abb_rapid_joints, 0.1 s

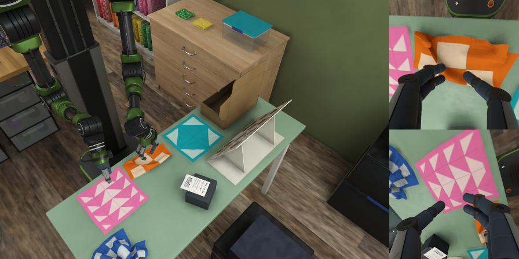R joints -1 -6 116 -18 -63 -158, 515 -252 158, 15 -6 -99, -93 34 -16, 32, tips 0 -25 145, 12 24 147, -12 24 146. L joints -35 16 77 -26 -109 -61, 481 -25 63, -1 -17 -99, 1 99 -17, 31, tips 0 25 146, 12 -24 147, -12 -23 147. Torso joints 723. Base. Camera 1191 -434 1204, -45 46 -77, 70 71 2
T_ROB_R: MoveAbsJ [-1.2,-6.0,115.7,-18.1,-63.4,-157.6], vmax, fine, tool0;
T_ROB_R: g_MoveTo 31.7;
T_ROB_R: Set_thumb [0.0,-25.0,145.5];
T_ROB_R: Set_index [11.5,23.7,146.8];
T_ROB_R: Set_middle [-11.5,23.8,146.4];
T_ROB_L: MoveAbsJ [-34.8,16.4,76.5,-26.1,-109.0,-61.1], vmax, fine, tool0;
T_ROB_L: g_MoveTo 31.2;
T_ROB_L: Set_thumb [0.0,24.8,145.6];
T_ROB_L: Set_index [11.5,-23.5,147.0];
T_ROB_L: Set_middle [-11.5,-23.5,147.3];
Set_torso [723.1];
Set_base [0.0,0.0,0.0];

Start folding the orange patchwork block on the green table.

T_ROB_R: MoveAbsJ [-1.0,-5.8,115.5,-18.1,-63.2,-157.7], vmax, fine, tool0;
T_ROB_R: g_MoveTo 31.8;
T_ROB_R: Set_thumb [0.0,-25.3,145.5];
T_ROB_R: Set_index [11.5,23.6,146.8];
T_ROB_R: Set_middle [-11.5,23.9,147.1];
T_ROB_L: MoveAbsJ [-34.8,16.5,76.2,-25.8,-109.1,-60.5], vmax, fine, tool0;
T_ROB_L: g_MoveTo 30.9;
T_ROB_L: Set_thumb [0.0,24.9,145.6];
T_ROB_L: Set_index [11.5,-23.6,147.0];
T_ROB_L: Set_middle [-11.5,-22.7,147.2];
